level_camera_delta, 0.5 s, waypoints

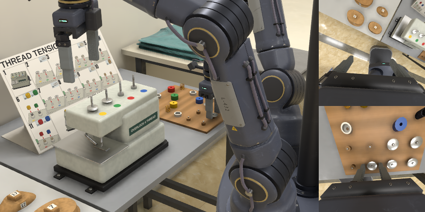R 152 779 1559, 0 100 0, 60 0 80, 40. L -166 378 983, 0 100 0, 28 0 96, 110. Base. Camera 808, -1 43 90, 100 3 0

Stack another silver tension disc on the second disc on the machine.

R500501499500500500481 L500500500
